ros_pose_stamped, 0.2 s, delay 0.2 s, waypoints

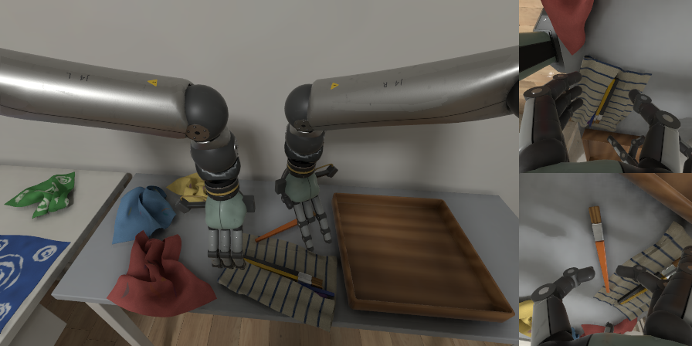R 559 -43 56, 0 0 -100, -86 -51 0, 28, tips 0 -24 129, 23 103 129, 0 22 130, -23 101 131. L 441 87 81, -11 -10 -99, 99 -3 -11, 70, tips 0 45 145, 23 -42 146, 0 -43 146, -23 -43 146. Base. Camera 140 8 550, 75 7 -66, 9 -100 0
right_pose: {position: {x: 0.5585, y: -0.0433, z: 0.0563}, orientation: {x: 0.869, y: -0.494, z: 0.000, w: 0.001}}
right_gripper: {position: 0.0280}
right_thumb: {thumb_x: 0.0000, thumb_y: -0.0237, thumb_z: 0.1290}
right_index: {index_x: 0.0230, index_y: 0.1028, index_z: 0.1288}
right_middle: {middle_x: 0.0000, middle_y: 0.0219, middle_z: 0.1304}
right_ring: {ring_x: -0.0230, ring_y: 0.1006, ring_z: 0.1310}
left_pose: {position: {x: 0.4411, y: 0.0873, z: 0.0806}, orientation: {x: -0.713, y: -0.697, z: 0.075, w: 0.005}}
left_gripper: {position: 0.0704}
left_thumb: {thumb_x: 0.0000, thumb_y: 0.0451, thumb_z: 0.1451}
left_index: {index_x: 0.0230, index_y: -0.0425, index_z: 0.1464}
left_middle: {middle_x: 0.0000, middle_y: -0.0430, middle_z: 0.1464}
left_ring: {ring_x: -0.0230, ring_y: -0.0426, ring_z: 0.1464}
base: {forward: 0.0000, left: 0.0000, turn_left: 0.000}

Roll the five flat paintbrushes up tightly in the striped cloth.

right_pose: {position: {x: 0.5576, y: -0.0430, z: 0.0545}, orientation: {x: 0.869, y: -0.494, z: 0.000, w: 0.001}}
right_gripper: {position: 0.0284}
right_thumb: {thumb_x: 0.0000, thumb_y: -0.0236, thumb_z: 0.1295}
right_index: {index_x: 0.0230, index_y: 0.1035, index_z: 0.1279}
right_middle: {middle_x: 0.0000, middle_y: 0.0219, middle_z: 0.1308}
right_ring: {ring_x: -0.0230, ring_y: 0.1036, ring_z: 0.1280}
left_pose: {position: {x: 0.4408, y: 0.0875, z: 0.0802}, orientation: {x: -0.713, y: -0.697, z: 0.075, w: 0.005}}
left_thumb: {thumb_x: 0.0000, thumb_y: 0.0454, thumb_z: 0.1451}
left_index: {index_x: 0.0230, index_y: -0.0432, index_z: 0.1464}
left_middle: {middle_x: 0.0000, middle_y: -0.0431, middle_z: 0.1464}
left_ring: {ring_x: -0.0230, ring_y: -0.0428, ring_z: 0.1464}
base: {forward: 0.0002, left: 0.0000, turn_left: 0.000}
